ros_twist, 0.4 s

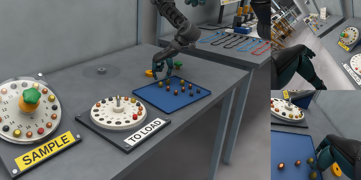R 234 -203 55, 0 0 -100, 70 -72 0, 18, tips 15 24 124, 15 69 126, 6 44 74, -10 41 66. L 499 94 436, 0 0 -100, -100 0 0, 96, tips 15 12 123, 21 -106 124, 4 -106 125, -13 -107 122. Base. Camera 1038 378 507, -65 -60 -47, -68 73 1

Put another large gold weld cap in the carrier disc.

right_twist: {linear: {x: 0.002, y: -0.003, z: -0.054}, angular: {x: 0.00, y: 0.00, z: 0.00}}
right_gripper: {position: 0.018}
right_thumb: {thumb_x: 0.000, thumb_y: 0.000, thumb_z: 0.000}
right_index: {index_x: 0.000, index_y: 0.000, index_z: 0.000}
right_middle: {middle_x: 0.000, middle_y: 0.000, middle_z: 0.000}
right_ring: {ring_x: 0.000, ring_y: 0.000, ring_z: 0.000}
left_twist: {linear: {x: 0.000, y: 0.000, z: 0.000}, angular: {x: 0.00, y: 0.00, z: 0.00}}
left_gripper: {position: 0.096}
left_thumb: {thumb_x: 0.000, thumb_y: 0.000, thumb_z: 0.000}
left_index: {index_x: 0.000, index_y: 0.000, index_z: 0.000}
left_middle: {middle_x: 0.000, middle_y: 0.000, middle_z: 0.000}
left_ring: {ring_x: 0.000, ring_y: 0.000, ring_z: 0.000}
cmd_vel: {linear: {x: 0.000, y: 0.000}, angular: {z: 0.000}}
